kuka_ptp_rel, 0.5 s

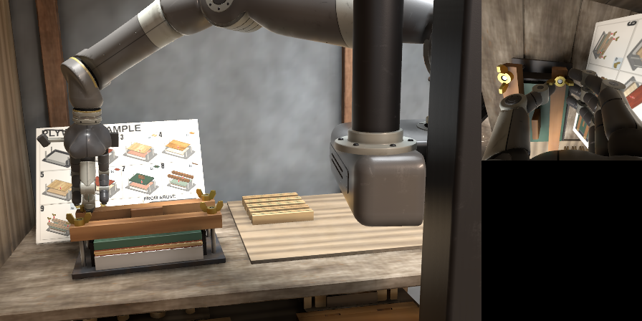R joints -58 71 6 43 -27 71 27, 443 681 952, 6 9 -99, 96 28 8, 25, tips 0 -24 175, 30 21 178, 0 24 178, -30 21 177. Torso joints 873. Base. Camera -628 272 1265, 98 6 -21, 5 -100 -3

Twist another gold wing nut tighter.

PTP_REL {A1 0.24, A2 0.17, A3 -0.37, A4 -5.54, A5 -2.40, A6 9.89, A7 -8.54}
GRIP(38.0)
SET_thumb({thumb_x 0.0, thumb_y -8.8, thumb_z 0.5})
SET_index({index_x 0.0, index_y 4.8, index_z 0.3})
SET_middle({middle_x 0.0, middle_y 5.3, middle_z 0.4})
SET_ring({ring_x 0.0, ring_y 5.2, ring_z -0.1})
SET_base({forward 0.1, left 0.0, turn_left 0.14})
